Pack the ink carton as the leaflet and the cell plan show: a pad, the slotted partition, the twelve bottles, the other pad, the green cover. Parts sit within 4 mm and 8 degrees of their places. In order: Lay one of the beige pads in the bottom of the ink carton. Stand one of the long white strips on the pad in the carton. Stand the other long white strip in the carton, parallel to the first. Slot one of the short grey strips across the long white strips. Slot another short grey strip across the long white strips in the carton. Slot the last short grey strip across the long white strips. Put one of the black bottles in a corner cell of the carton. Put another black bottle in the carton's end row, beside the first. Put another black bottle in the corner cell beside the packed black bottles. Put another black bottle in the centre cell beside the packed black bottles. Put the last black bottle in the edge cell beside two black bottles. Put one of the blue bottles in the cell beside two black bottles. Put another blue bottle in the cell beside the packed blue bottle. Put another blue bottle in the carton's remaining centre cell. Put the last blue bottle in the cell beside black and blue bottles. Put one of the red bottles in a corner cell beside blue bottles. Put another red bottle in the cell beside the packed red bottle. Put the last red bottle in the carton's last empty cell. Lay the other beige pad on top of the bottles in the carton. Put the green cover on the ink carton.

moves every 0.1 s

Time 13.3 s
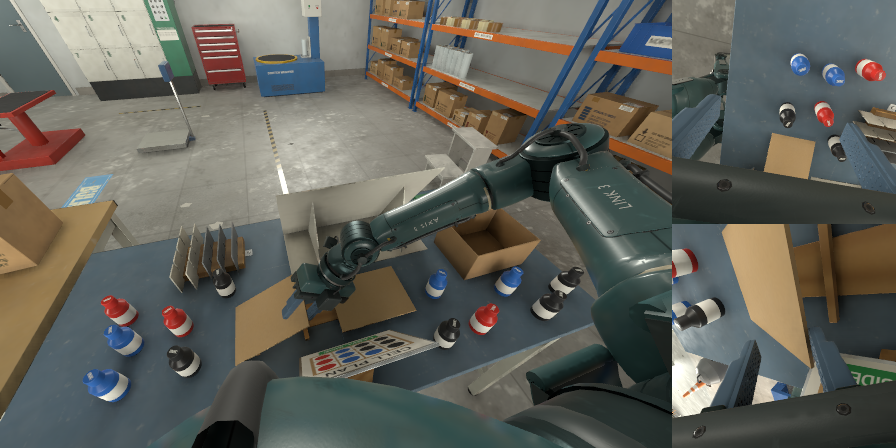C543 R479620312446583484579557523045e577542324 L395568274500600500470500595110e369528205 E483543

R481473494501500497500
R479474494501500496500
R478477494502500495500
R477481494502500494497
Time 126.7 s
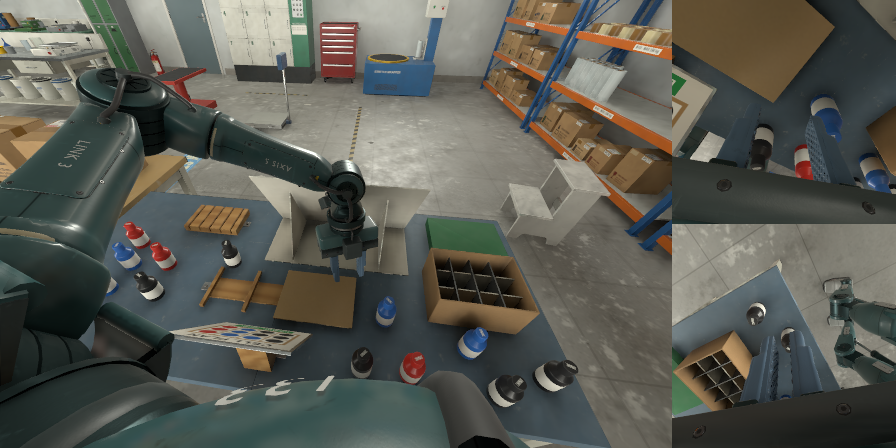C543 R611568264500600500461500408012e631533194 L507611330505599487596499527042e432528330 E523543

L436500506495488500500e438501478
L437500505496488499500e439504472
L437500505496488499500e440513466
L437500506496488499500e444518461
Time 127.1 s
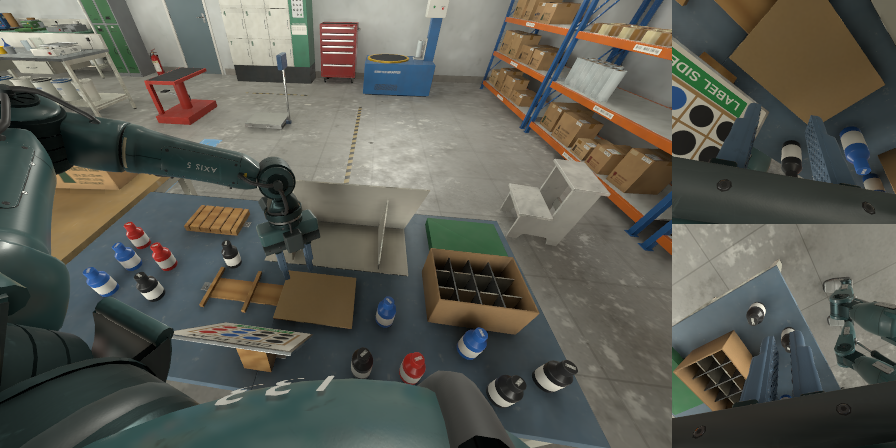C543 R611568264500600500461500408012e631533194 L476611332511598481589499546042e405531318 E523543

L437500506497488499500
L437499507497488499500
L437500506497488499500
L436500507497488499500
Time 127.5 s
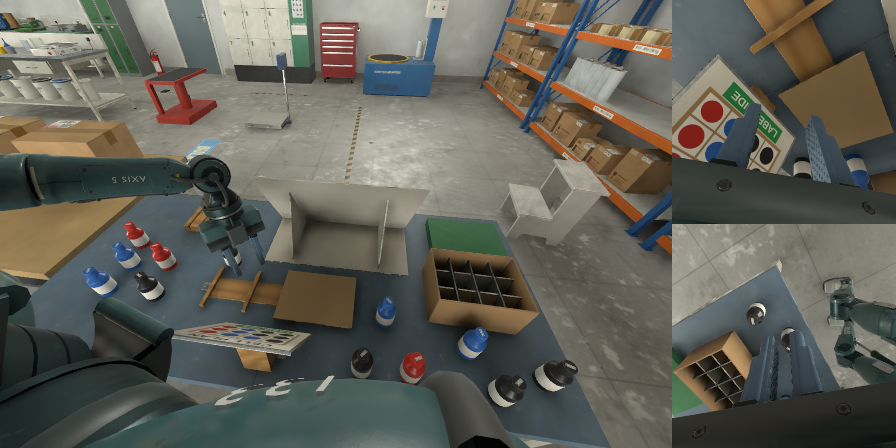C543 R611568264500600500461500408012e631533194 L453611334517596479581499559042e386538298 E523543

L437500507497488498500
L437499507496488498500
L437499506496488498500
L437499507497488498500e491509473
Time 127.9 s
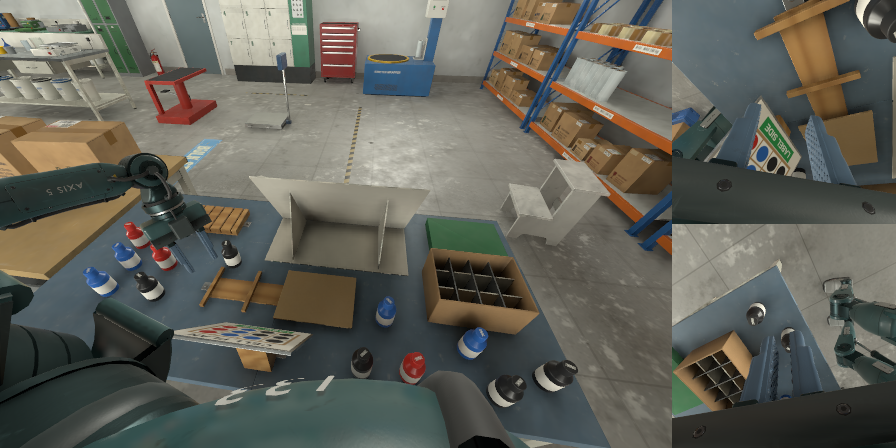C543 R611568264500600500461500408012e631533194 L423611336526594477567499574042e377543282 E523543

L437500507498488498500e494509480
L438500507498488498500e497507489
L438500506497488498500
L440499507497488497500
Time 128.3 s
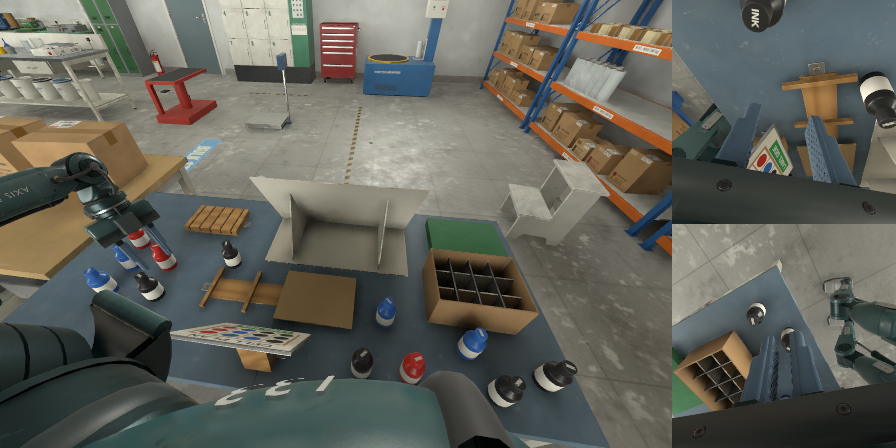C543 R611568264500600500461500408012e631533194 L397611338534592479552500585042e376546276 E523543

L444499507498489498500
L456499506499492499500
L469500504499494499500
L484500503
